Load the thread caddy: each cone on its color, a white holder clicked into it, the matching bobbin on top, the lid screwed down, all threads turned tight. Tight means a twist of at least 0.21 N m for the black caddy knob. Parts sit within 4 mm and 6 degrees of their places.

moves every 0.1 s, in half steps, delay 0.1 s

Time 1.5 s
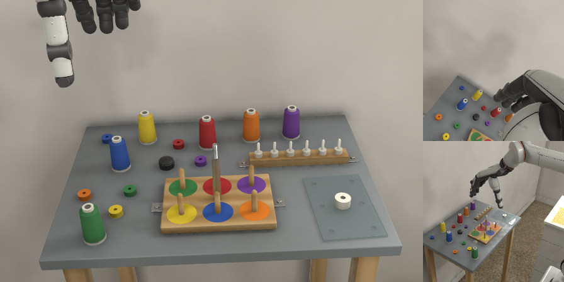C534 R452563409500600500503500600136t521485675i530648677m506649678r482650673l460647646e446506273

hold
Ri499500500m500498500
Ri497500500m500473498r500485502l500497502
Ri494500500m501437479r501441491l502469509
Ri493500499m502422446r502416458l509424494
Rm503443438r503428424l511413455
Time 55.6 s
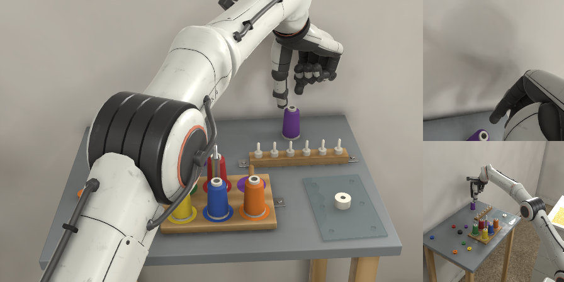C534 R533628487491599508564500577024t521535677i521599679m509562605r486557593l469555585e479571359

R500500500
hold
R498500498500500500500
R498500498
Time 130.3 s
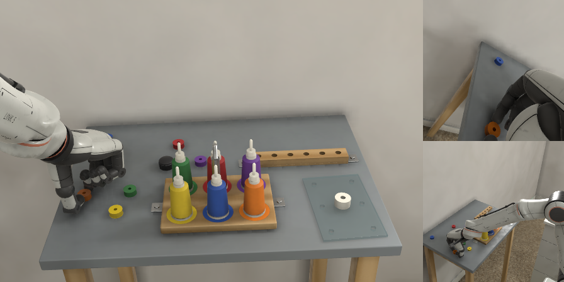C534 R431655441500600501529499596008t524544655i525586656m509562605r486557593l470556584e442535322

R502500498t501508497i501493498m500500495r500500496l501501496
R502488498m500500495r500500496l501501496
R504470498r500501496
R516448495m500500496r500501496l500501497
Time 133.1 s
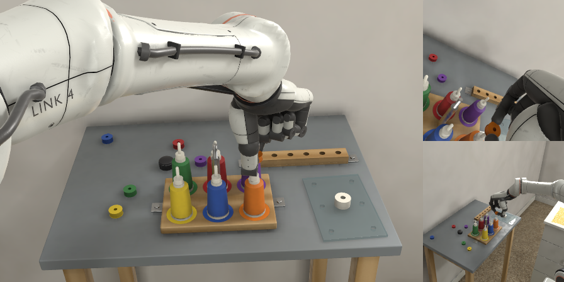C534 R510623424500600502532498595007t524546654i525585656m509563589r486560580l469560572e456529303

R498500498
R498502498
R498504500
R498506500
R498510498
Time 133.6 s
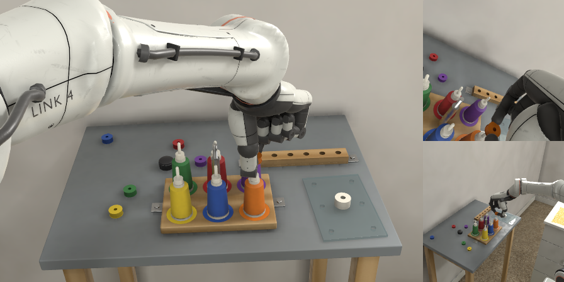C534 R510624424501600502532498595007t524546654i525585656m509563589r486560580l469560572e455529303

R498510498
R500510500
R500510500
R500510498
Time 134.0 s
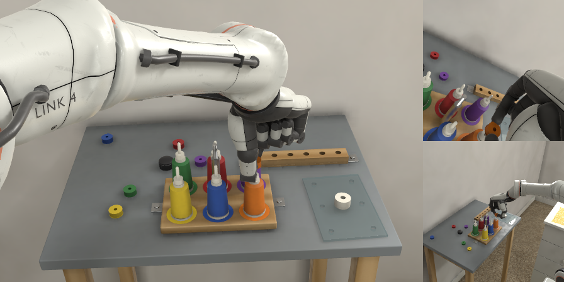C534 R510627424500600502532498595007t524546654i525585656m509563589r486560580l469560572e456530304

R500510498
R500510498
R498510498
R500510498
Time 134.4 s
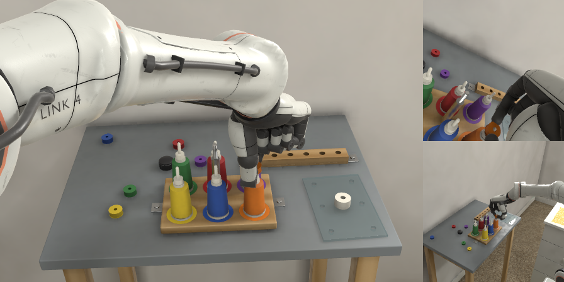C534 R510629424500600502532498595007t524546654i525585656m509563589r486560580l469560572e456530304

R500510498
R500508500
hold
hold
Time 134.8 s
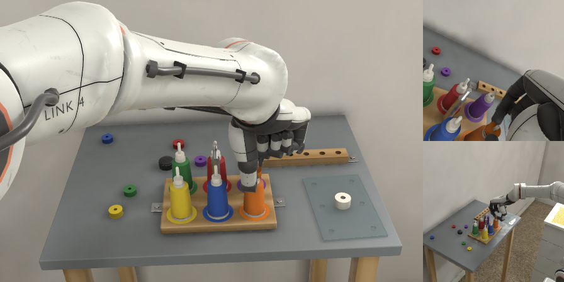C534 R510631424500600502532498595007t524546654i525585656m509563589r486560580l469560572e457530305

hold
Rt501503499i501496498
Rt500501500i500499500
Rt500499500i500501500
Rt500499500i500502500
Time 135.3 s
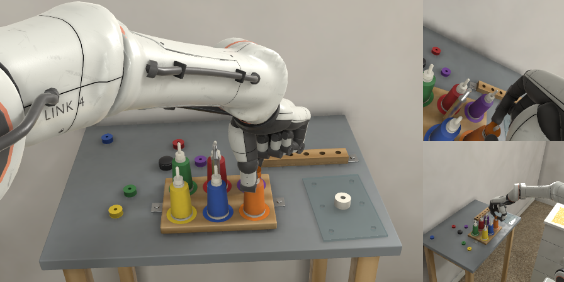C534 R510631424500600502532498595009t524544654i525586656m509563589r486560580l469560572e457530305

Rt500498500i500502500
Rt500497500i500503500
Rt500493500i499508500m500499505r500498503l500499502
Rt500495500i499507500m500499508r500497509l501497507
Rt500498500i499504500m500501510r500499507l501498505
Rm500500509r500499504l501498507
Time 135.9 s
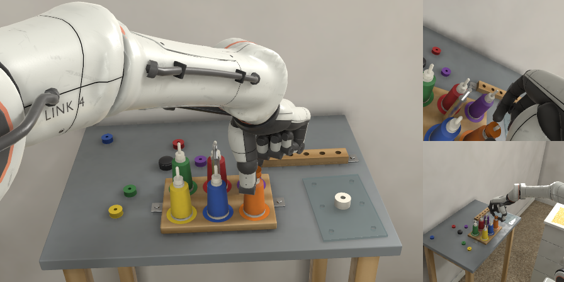C534 R510631424500600502532498595018t524539654i524594656m509562593r486558583l469558575e457530305

R500488498m500499508r500500503l501499506
R500470498
R494450504500502500500m500500503r500500503l501499503
R483436513500504500500r500500503l500499502
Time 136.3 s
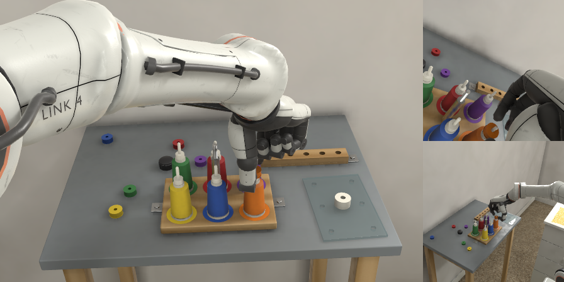C534 R510629424500600502532498595017t524539654i524594656m509562604r486558589l470556583e456530304

R462438528500508500500r500500503
R439456549500510500500m500500501r500500503
R422478566498512500500l501500500
R416496571498516500500
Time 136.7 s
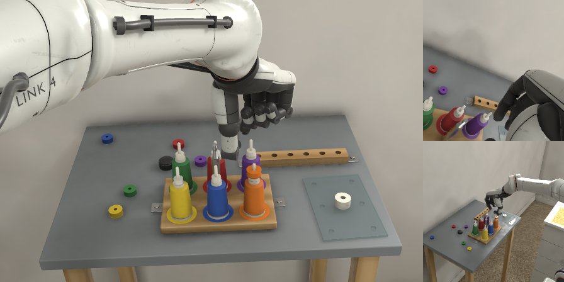C534 R502617430500600502537498593017t524539654i524594656m509562605r486557593l469555585e454529303

R416508571500518500500
R416514571502518500500
R416520569502518500500
R416524569502520500500
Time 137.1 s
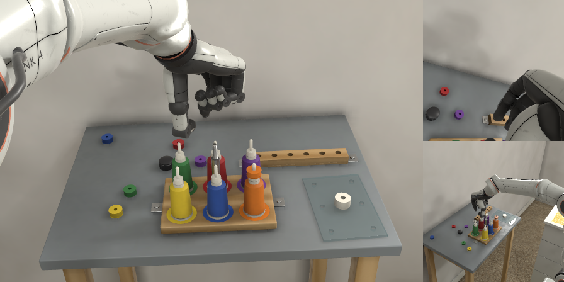C534 R484618446501600501549499587017t524539654i524594656m509562605r486557594l470555585e453532314

R416528569502520500500
R420530568502520500500
R420534566500520500500
R420536566500520502500
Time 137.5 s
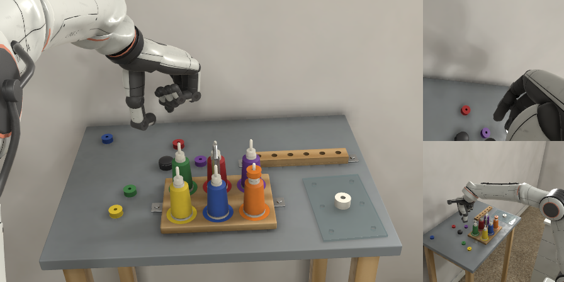C534 R466624461501600501562499579017t524539654i524594656m509562605r486557594l470555585e448538330

R420540566502518502500
R422544566502518500500
R426546562502516500500
R428550560502514500500
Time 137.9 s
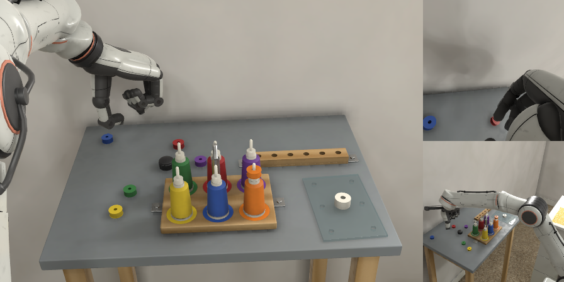C534 R449633476501600500573499569017t524539654i524594656m509562605r486557594l470555585e441550348

R439552551502512500500
R452552541502508500500
R468544526502504500500
R485534513
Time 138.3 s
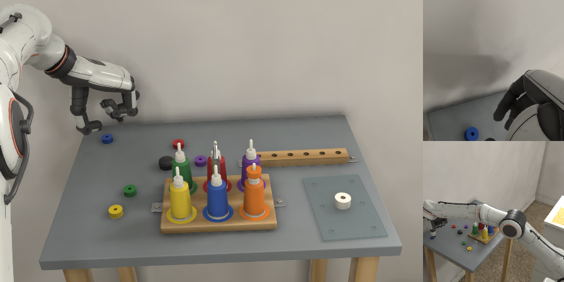C534 R435645487502600500579499561017t524539654i524594656m509562605r486557594l470555585e433568362

R496520504502502502500
hold
R502500498
hold
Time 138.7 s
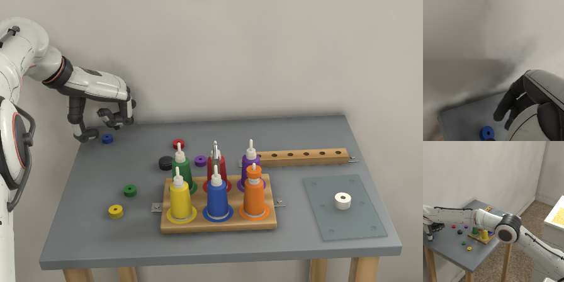C534 R433650489501600500580499560017t524539654i524594656m509562605r486557594l470555585e431572364

hold
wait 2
R502496498
hold
hold
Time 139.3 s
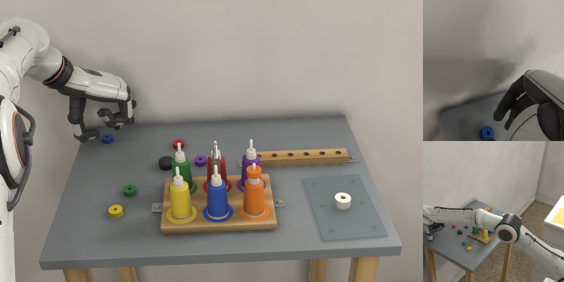C534 R433650489501600500580499560017t524539654i524594656m509562605r486557594l470555585e431572364

hold
R502512498
R502524498
R500526498
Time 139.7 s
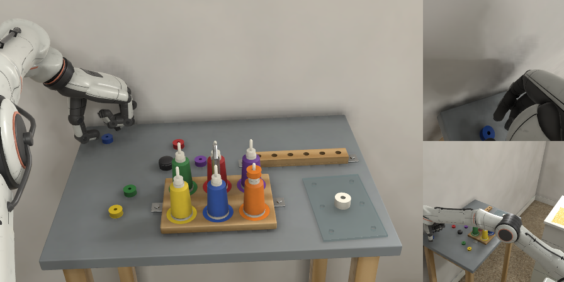C534 R433652489501600500580499560017t524539654i524594656m509562605r486557594l470555585e432572364

R500516498
hold
hold
hold
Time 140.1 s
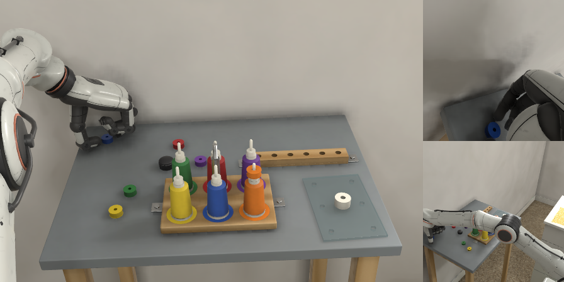C534 R433655489501600500580499560017t524539654i524594656m509562605r486557594l470555585e431573365

R502502498
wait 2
R500502496
Ri500501501
hold
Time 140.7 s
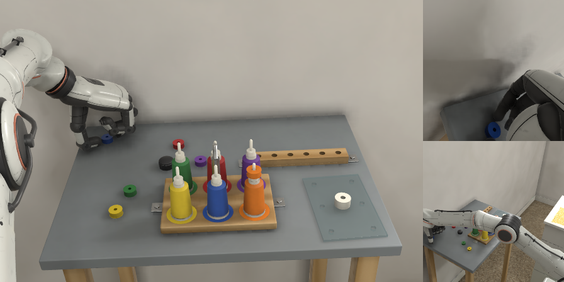C534 R433655489501600501580499560017t524539654i524594656m509562605r486557594l470555585e431573365

Rt501502501i500498501
Rt500505500i500496500
hold
Ri500495500
hold
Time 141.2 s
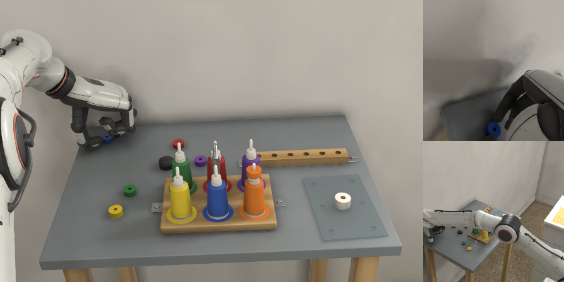C534 R433655489501600501580499560011t524543654i525591656m509562605r486557594l470555585e431573365

Ri500496501
Rt500502501i500496501
Rt500502500i500496500
Rt501499500i500499500
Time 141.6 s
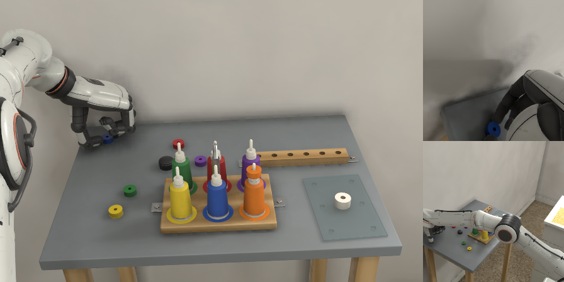C534 R433655489501600501580499560008t524544655i525587657m509562605r486557594l470555585e431573365

Rt501502498i501498498m500500498r500500498l500501498
Rt501505497i501495497m500499495r500500496l501500496
Rt501507497l501501496
Ri501494498m500500495r500500496l501501496
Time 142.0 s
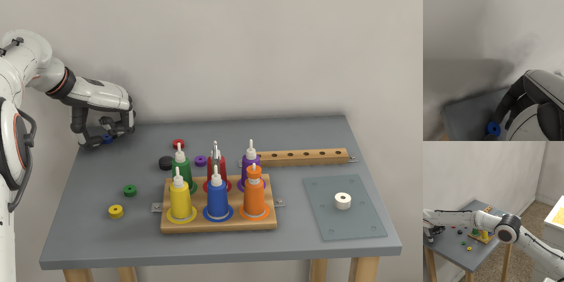C534 R433656489501600501580499560007t524545653i526586655m509561602r486557591l470556582e431573365

Rm500500495r500500496l501501496
R502496498r499500496
R502478496m500500496r499501496l500501497
R508458492t501506498m500500496r500501496l500501497
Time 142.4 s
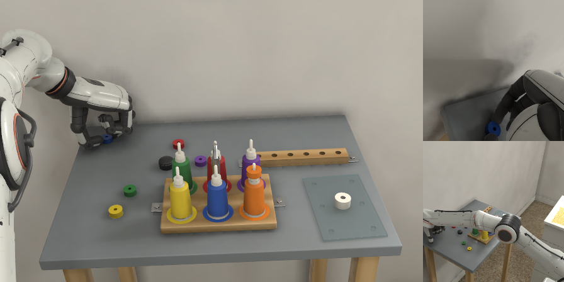C534 R433655489501600500580499560006t525546653i526585655m509561597r486557586l470557578e431573365

R523436475
R543428454i501494498m500500496r500501496l500501497
R555426441
R564432434m500501497r499501497l500501498
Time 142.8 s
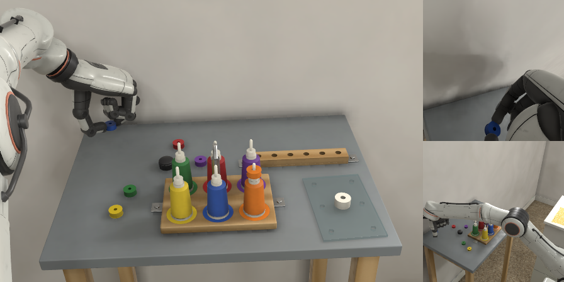C534 R439642482501600501580499560006t525546654i526585656m509561592r486558582l470558574e434563359

R564442430t501507498m500502498r499502498l500501499
R566444428498500498500
R566450426
R570452424
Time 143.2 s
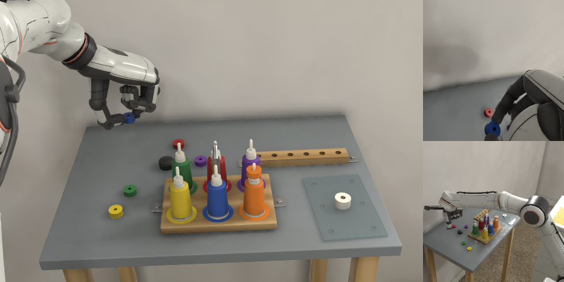C534 R453629467501600502580498560007t525546654i526585656m509563589r486560580l469559573e441547343

R570454424
R570456424
R570462424
R573466422500502498500
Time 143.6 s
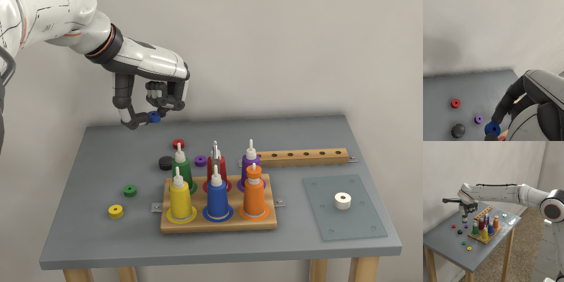C534 R468620451501600501580498560007t525546654i526585656m509563589r486560580l469559572e446536326

R573472422
R573478420
R571490422
R568502426
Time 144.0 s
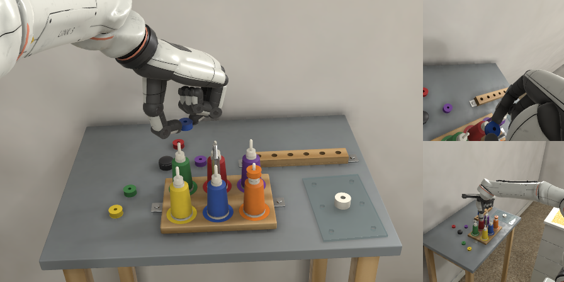C534 R484615434502600502580497560007t525546654i526585656m509563589r486560580l469559572e449530309

R553522441
R534536460
R517538481
R506528492
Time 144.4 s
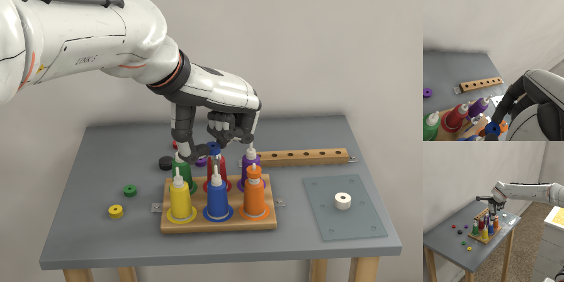C534 R494620423502600502580498560007t525546654i526585656m509563589r486560580l469559572e450529300

R500514498
hold
hold
hold
hold
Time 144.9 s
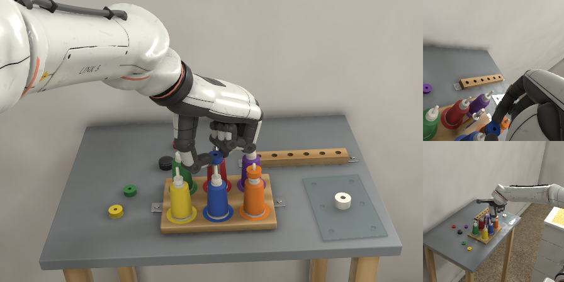C534 R494623423502600501580497560007t525546654i526585656m509563589r486560579l469559572e450529301

R500500500
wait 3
R500500498
R500502498
R498504498
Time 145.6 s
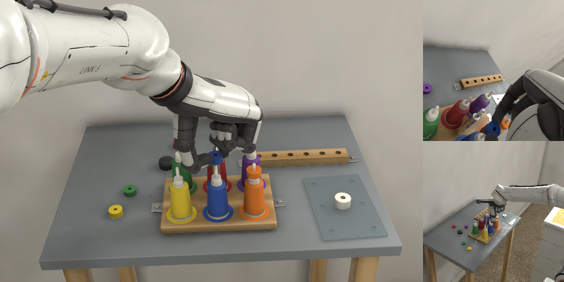C534 R494623423502600501580497560007t525546654i526585656m509563589r486560579l469559572e450529301

R498508498
R500510498
R500510498
R500510498
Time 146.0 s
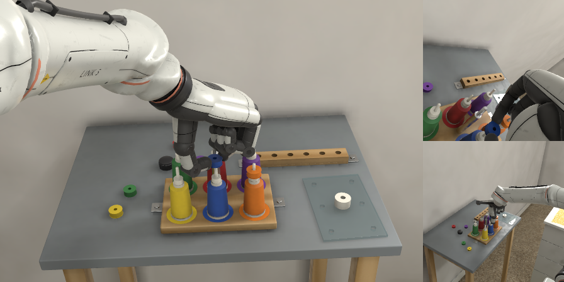C534 R494625423502600501580497560007t525546654i526585656m509563589r486560579l469559572e450529301

R500510498
R500510498
R500510500
R500510500
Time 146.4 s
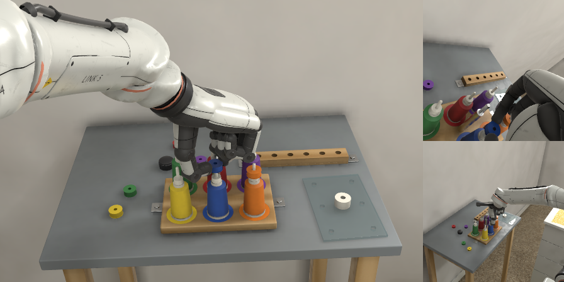C534 R494628422502600501580497560007t525546654i526585656m509563589r486560579l469559572e450529302

R500510498
R500510498
R500510498
R500508498
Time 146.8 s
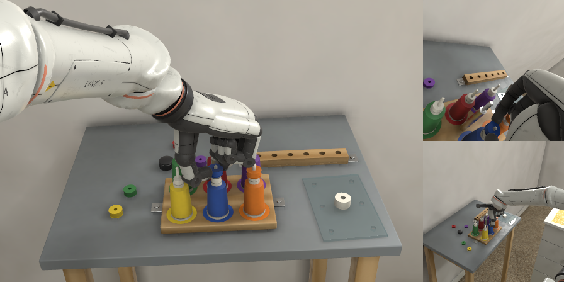C534 R494630423502600501580497560007t525546654i526585656m509563589r486560579l469559572e450529303

hold
hold
hold
Rt500503499i500496498
Rt500501500i500499500
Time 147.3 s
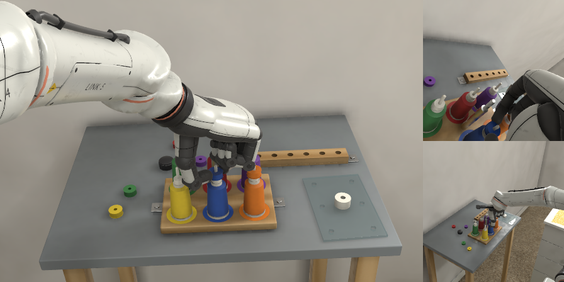C534 R494631422502600501580497560007t525546654i526586656m509563589r486560579l469559572e450529303

Rt500499500i500501500
Rt500499500i500502500
Rt500498500i500502500
Rt500497500i500503500
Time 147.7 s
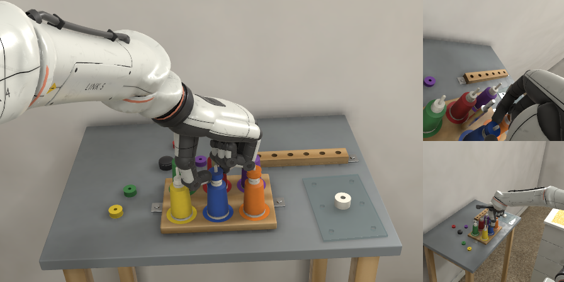C534 R494631422502600501580497560010t524544654i525587656m509563589r486560579l469559572e450529303

Rt500494500i499506500m500499505r500498503l500499502
Rt500496500m500499508r500497509l501497507
Ri499504500m500501510r500500507l500498505
Rm500500509r500499504l501498507
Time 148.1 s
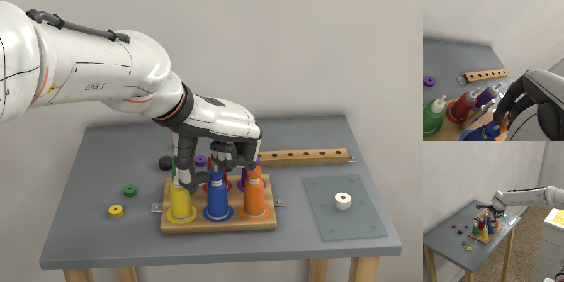C534 R494631422502600501580497560017t524539654i525593656m509562595r486557585l469557577e450529303

Rm499499508r500500503l501499506
Rr500500503
R500492500r500500503
R500476500m500500501r500500503
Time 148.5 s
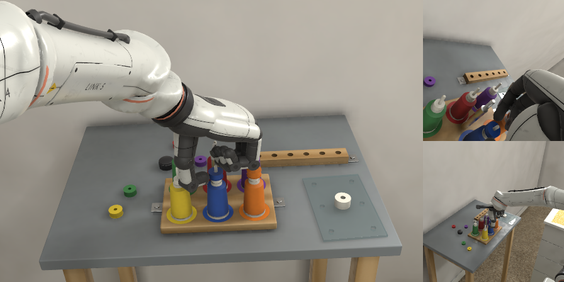C534 R494631422502600501580497560017t524539654i524594656m508561604r486558590l469556583e450529303

R500454502r500500503l501500501
R498436508r500500503
R490436528
R479452555r500499501
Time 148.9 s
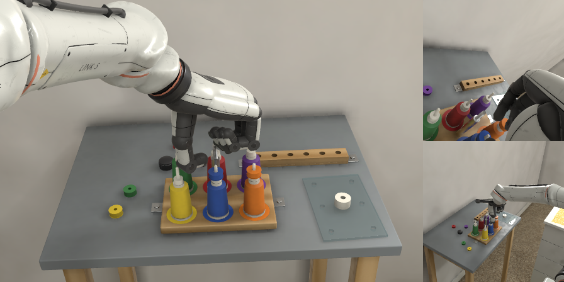C534 R494621424502600502580497560017t524539654i524594656m509561605r486558593l470556585e450529301

R472480577
R469504588
R467522592
R467532590500500502500
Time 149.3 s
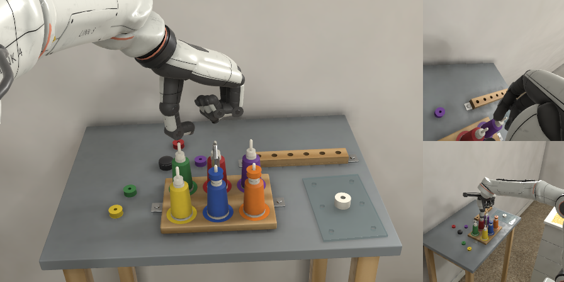C534 R487618441502600501580498560017t524539654i524594656m509561605r486557594l470556585e451532314

R469540586
R469546586
R469550582
R472554579
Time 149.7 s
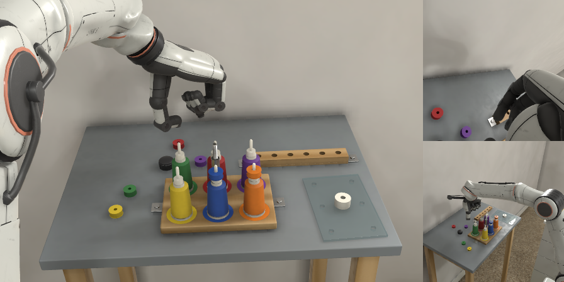C534 R480627461501600499580499559017t524539654i524594656m509561605r486557594l470556585e451540333

R474558573
R476564569
R481560555
R488556539
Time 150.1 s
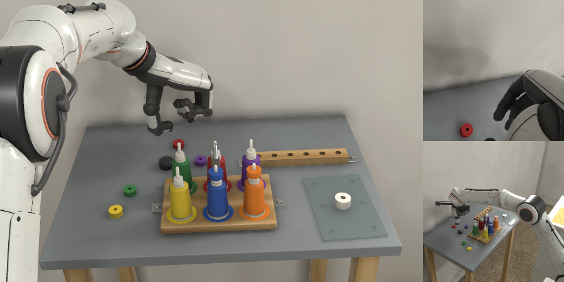C534 R475640476501600499580499560017t524539654i524594656m509561605r486557594l470556585e449552350

R493544524
R497532510
R500518502502498500500
R500508498
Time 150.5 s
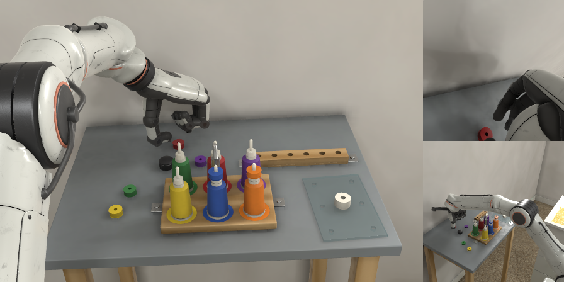C534 R473649481502600500580499560017t524539654i524594656m509561605r486557594l470556585e448559356

hold
hold
hold
hold
R502510498
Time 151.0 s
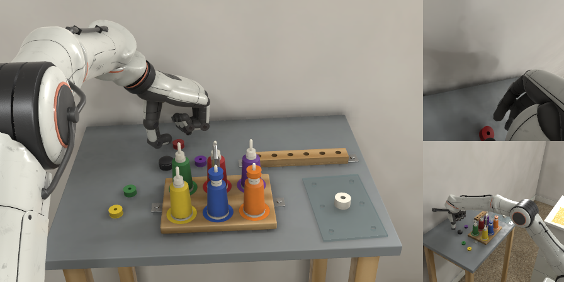C534 R473650481501600500580499560017t524539654i524594656m509561605r486557594l470556585e448559356

R502524498
R500526498
R500516498
R500508498
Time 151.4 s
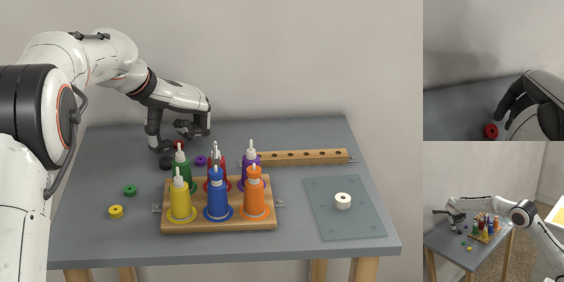C534 R473654481501600500580499560017t524539654i524594656m509561605r486557594l470556585e448560357

hold
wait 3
R500500496
hold
hold
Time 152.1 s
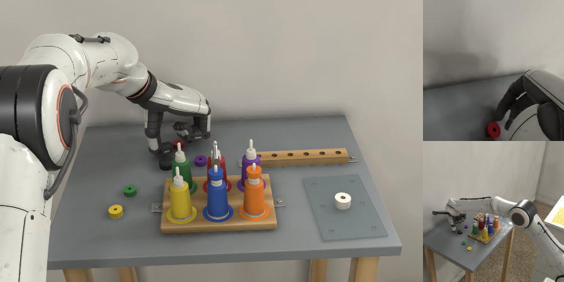C534 R473655481502600501580498560017t524539654i524594656m509561605r486557594l470556585e448560357

Ri499500501
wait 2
Rt500505501i500495501
hold
Rt500504500i501495500
Rt500502500i501495500
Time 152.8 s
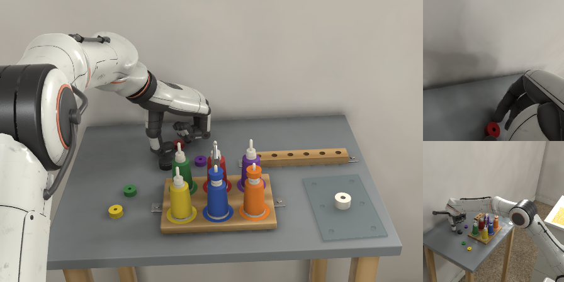C534 R473655481502600501580498560011t524543655i524591657m509561605r486557594l470556585e448560357

Ri501495500
Rt500502500i500495500
Rt500498500i499500500
Rt500501499i500498499m500500499r500500499l500500499
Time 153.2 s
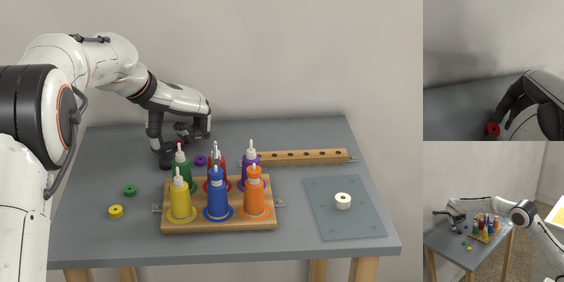C534 R473655481502600501580498560008t524544655i525587657m509561605r486557594l470556585e448560357

Rt501504498i501496498m500500496r500500496l500500496
Rt501507497i501494497m500500495l501500496
R500500498m500500495r500500496l501501496
Rt501507498i501494498m500500495r500500496l501501496
R500490498m500500496r500500496
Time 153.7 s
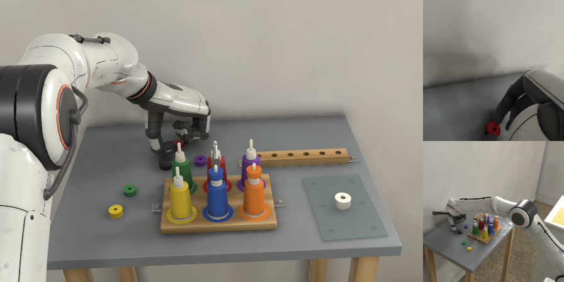C534 R473656481501600500580499560006t525545654i525585655m509561600r486557590l470556581e448560357

R500472496m500500496r500501496l500501497
R507450486i501493498m500500496r500501496l500501497
R518432469
R527426449m500500496r500501496l500501497
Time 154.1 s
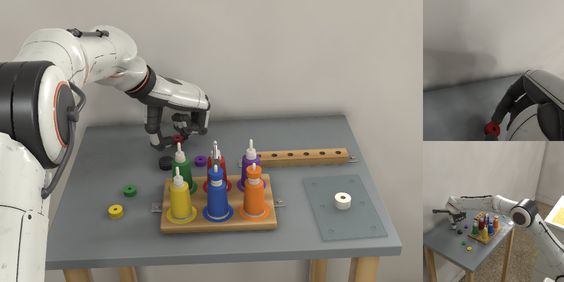C534 R474650480502600501580498560006t525546654i526585656m509562595r486557585l470558577e449558355

R532426438500498500500
R536430434m500501497r499501497l500501497
R538434430m500502498r499502498l500501498
R538438428498498500500
